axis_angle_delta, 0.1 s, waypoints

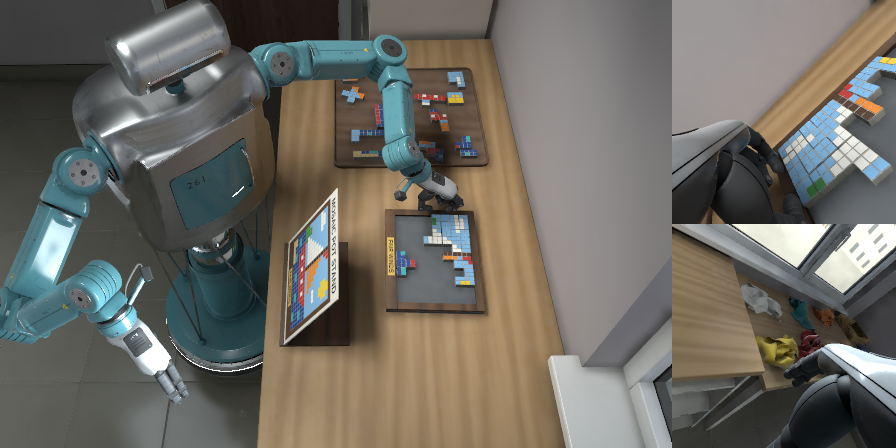R 474 -329 230, 0 0 -100, 100 0 0, 96, tips 15 -12 123, 21 106 124, 4 106 125. L 464 430 43, 1 1 -100, -68 -73 -1, 17, tips 17 -25 107, 17 -69 108, 6 -43 74. Base. Camera 1015 -354 1299, -45 36 -82, 65 76 -2

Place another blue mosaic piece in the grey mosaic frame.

right position: 0.0 0.0 0.0; rotation: -0.93 0.17 -0.31 0.1
left position: -3.2 1.4 0.1; rotation: -0.23 0.57 -0.79 3.4; gripper: 1.8; thumb: 0.0 0.0 0.1; index: 0.0 0.0 0.0; middle: 0.0 0.0 0.0
base: 0.0 0.0 -0.1
